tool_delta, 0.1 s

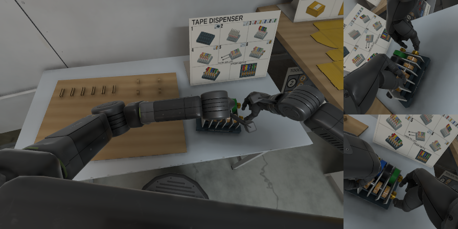R 291 524 310, -15 99 -8, 8 9 99, 21, tips 15 21 124, 15 72 125, 7 43 74, -10 40 66, -21 39 59. L 188 526 290, 0 100 0, -63 0 -78, 0, tips 15 -39 125, 18 -51 125, 6 -44 74, -10 -40 66, -21 -39 59. Base. Head 7 58. Camera 621, -1 87 50, 100 1 0

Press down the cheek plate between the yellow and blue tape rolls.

R500500500t500500500i500500500m500500500r500500500l499500499 L498498502t501492498i499504499m499500501r500500499l501500499 B500500500 E499500
